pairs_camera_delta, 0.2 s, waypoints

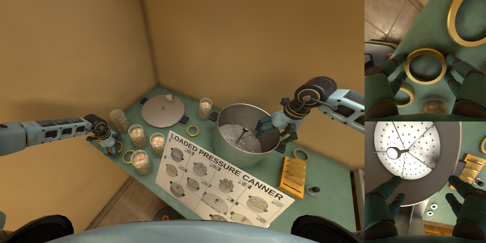R 354 54 531, 0 60 80, 96 22 -17, 79, tips 19 -48 131, 19 47 131, -19 47 131, -19 -47 131. L -362 142 727, 0 60 80, -13 -79 59, 70, tips 18 44 131, 19 -43 131, -19 -42 131, -19 43 131. Base. Head 0 53. Camera 682, 0 -60 -80

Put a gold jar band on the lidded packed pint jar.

R: position x=+0 y=+0 z=+0 grip=+1 thumb thumb_x=+0 thumb_y=+0 thumb_z=+0 index index_x=+0 index_y=+0 index_z=+0 middle middle_x=+0 middle_y=+0 middle_z=+0 ring ring_x=+0 ring_y=+0 ring_z=+0 | L: position x=+0 y=+0 z=+0 grip=-10 thumb thumb_x=+0 thumb_y=-6 thumb_z=+0 index index_x=+0 index_y=+5 index_z=+0 middle middle_x=+0 middle_y=+2 middle_z=+0 | base forward=+0 left=+0 turn_left=+0.0 | head pan=-0.1 tilt=+0.0
